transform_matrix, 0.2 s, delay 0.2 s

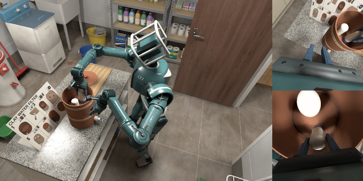R 509 -117 1065, 0 0 -100, 83 -56 0, 55. L 464 137 1151, 54 -20 -82, -35 -94 0, 26. Base. Camera 460 878 2116, -24 -64 -73, -95 30 5
right matrix: 0.556 0.832 0.003 0.509 0.832 -0.556 -0.001 -0.117 0.001 0.003 -1.000 1.065; gripper: 0.055
left matrix: 0.768 -0.349 0.537 0.464 -0.287 -0.937 -0.198 0.137 0.572 -0.002 -0.820 1.151; gripper: 0.026
base: 0.000 0.000 0.000

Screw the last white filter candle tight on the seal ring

right matrix: -0.311 0.951 0.003 0.509 0.951 0.311 0.002 -0.117 0.001 0.004 -1.000 1.065
left matrix: 0.768 -0.349 0.537 0.465 -0.287 -0.937 -0.199 0.137 0.573 -0.001 -0.820 1.152
